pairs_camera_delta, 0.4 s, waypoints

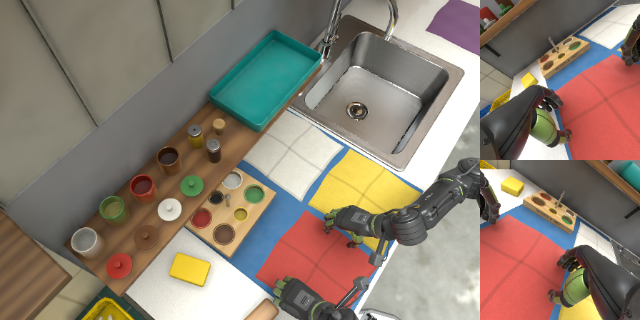R 273 211 1012, -7 55 83, -78 -55 30, 52, tips 15 13 124, 21 80 125, 4 80 125, -12 81 122, -28 83 109. L 148 343 937, 6 40 91, 78 55 -30, 52, tips 15 -14 124, 21 -80 125, 4 -81 125, -12 -81 121, -28 -83 109. Base. Camera 1038, 0 -48 -88

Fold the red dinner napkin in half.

R: position x=-1 y=+3 z=+4 rotation rx=+0.5 ry=-0.4 rz=+0.2 grip=+1 thumb thumb_x=+0 thumb_y=-1 thumb_z=+0 index index_x=+0 index_y=+0 index_z=+0 middle middle_x=+0 middle_y=+0 middle_z=+0 ring ring_x=+0 ring_y=+0 ring_z=+0 little little_x=+0 little_y=+0 little_z=+0 | L: position x=+2 y=+0 z=+5 rotation rx=+0.0 ry=-0.4 rz=+0.2 grip=-1 thumb thumb_x=+0 thumb_y=+0 thumb_z=+0 index index_x=+0 index_y=+0 index_z=+0 middle middle_x=+0 middle_y=+0 middle_z=+0 ring ring_x=+0 ring_y=+0 ring_z=+0 little little_x=+0 little_y=+0 little_z=+0 | base forward=+0 left=+0 turn_left=+0.0
